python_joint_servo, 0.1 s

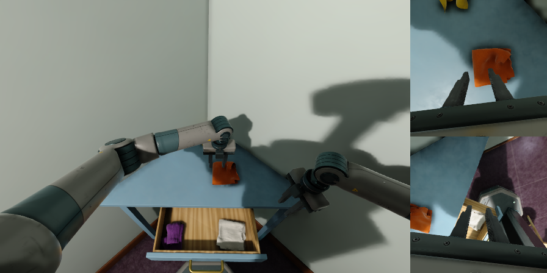R joints 23 63 -48 133 -118 87 -45, 368 -300 933, -4 13 -99, -97 -24 0, 35. L joints 57 6 -79 81 -126 90 -107, 580 -57 886, 4 0 -100, 2 -100 0, 48. Torso joints 874. Base. Head 0 49. Camera 134 -2 1596, 66 0 -75, 0 -100 0
right.servo_j([0.405, 1.091, -0.841, 2.322, -2.051, 1.511, -0.787])
right.gripper.move(0.035)
left.servo_j([0.991, 0.109, -1.379, 1.419, -2.203, 1.576, -1.875])
left.gripper.move(0.048)
torso.move(0.874)
base.move(0.000, 0.000, 0.000)
head.move(0.000, 0.848)

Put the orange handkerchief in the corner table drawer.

left.servo_j([0.991, 0.114, -1.376, 1.420, -2.194, 1.578, -1.881])
